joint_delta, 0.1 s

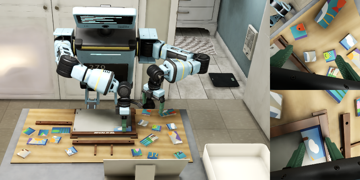R joints 124 -7 -109 78 -90 71 -5, 508 100 43, 22 0 -98, 98 0 22, 52. L joints 113 60 -84 126 92 -94 19, 405 257 102, 0 0 -100, 74 68 0, 110. Torso joints 419. Base. Camera 1920 44 1173, -84 6 -54, 5 100 4

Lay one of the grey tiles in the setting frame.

R504505501515498500510499 B500500500
